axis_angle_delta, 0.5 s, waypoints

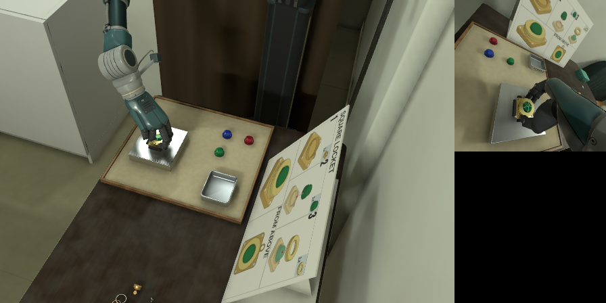R 548 -127 57, 0 -1 -100, 30 96 -1, 35, tips 15 22 124, 24 72 126, 6 71 125, -10 43 56, -22 41 51. Base. Camera 1158 337 901, -59 -25 -77, -44 90 4

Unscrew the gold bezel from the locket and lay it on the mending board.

position: -0.1 0.2 0.0; rotation: -0.01 0.02 1.00 53.3; gripper: 2.0; thumb: 0.0 0.9 -0.1; index: -0.1 -0.8 -0.1; middle: 0.0 -0.5 -0.1; ring: 0.0 0.0 0.0; little: 0.0 0.0 0.0
base: 0.0 0.0 0.0
